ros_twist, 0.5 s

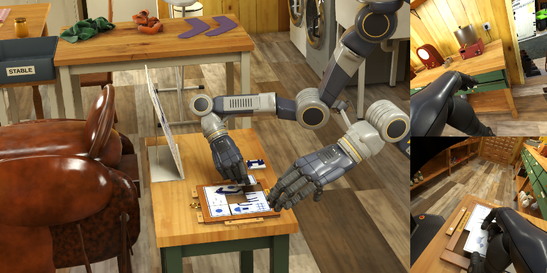R 412 -292 35, -40 15 -91, 26 97 5, 30, tips 15 17 107, 16 78 108, 7 45 62, -10 43 56, -22 41 51. L 511 149 235, 30 -26 -92, -95 -13 -28, 96, tips 15 12 123, 21 -106 124, 4 -106 125, -13 -107 122, -28 -104 102. Base. Camera 1104 1203 931, -33 -85 -42, -93 38 -4

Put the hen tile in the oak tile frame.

right_twist: {linear: {x: -0.036, y: 0.008, z: -0.033}, angular: {x: 0.00, y: 0.00, z: -0.05}}
right_gripper: {position: 0.014}
right_thumb: {thumb_x: 0.000, thumb_y: 0.000, thumb_z: 0.000}
right_index: {index_x: 0.000, index_y: 0.000, index_z: 0.000}
right_middle: {middle_x: 0.000, middle_y: 0.000, middle_z: 0.000}
right_ring: {ring_x: 0.000, ring_y: 0.000, ring_z: 0.000}
right_little: {little_x: 0.000, little_y: 0.000, little_z: 0.000}
left_twist: {linear: {x: -0.001, y: 0.000, z: 0.000}, angular: {x: 0.00, y: 0.00, z: 0.00}}
left_gripper: {position: 0.096}
left_thumb: {thumb_x: 0.000, thumb_y: 0.000, thumb_z: 0.000}
left_index: {index_x: 0.000, index_y: 0.000, index_z: 0.000}
left_middle: {middle_x: 0.000, middle_y: 0.000, middle_z: 0.000}
left_ring: {ring_x: 0.000, ring_y: 0.000, ring_z: 0.000}
left_little: {little_x: 0.000, little_y: 0.000, little_z: 0.000}
cmd_vel: {linear: {x: 0.000, y: 0.000}, angular: {z: 0.000}}
